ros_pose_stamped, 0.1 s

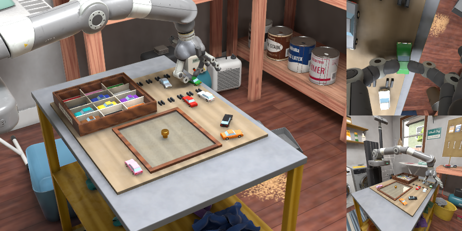R 872 128 37, 15 3 -99, 98 15 15, 13, tips 0 -20 158, 30 105 171, 0 16 160, -30 105 171. Base. Camera -33 -1313 914, 42 74 -52, 86 -51 -4
pose: {position: {x: 0.8717, y: 0.1284, z: 0.0368}, orientation: {x: 0.650, y: 0.756, z: 0.058, w: 0.048}}
gripper: {position: 0.0126}
thumb: {thumb_x: 0.0000, thumb_y: -0.0202, thumb_z: 0.1578}
index: {index_x: 0.0303, index_y: 0.1051, index_z: 0.1705}
middle: {middle_x: 0.0000, middle_y: 0.0157, middle_z: 0.1599}
ring: {ring_x: -0.0303, ring_y: 0.1050, ring_z: 0.1710}
base: {forward: 0.0000, left: 0.0000, turn_left: 0.000}

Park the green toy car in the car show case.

pose: {position: {x: 0.8716, y: 0.1290, z: 0.0512}, orientation: {x: 0.650, y: 0.756, z: 0.058, w: 0.048}}
gripper: {position: 0.0000}
thumb: {thumb_x: 0.0000, thumb_y: -0.0179, thumb_z: 0.1568}
index: {index_x: 0.0303, index_y: 0.1049, index_z: 0.1706}
middle: {middle_x: 0.0000, middle_y: 0.0121, middle_z: 0.1582}
base: {forward: 0.0002, left: 0.0000, turn_left: -0.001}
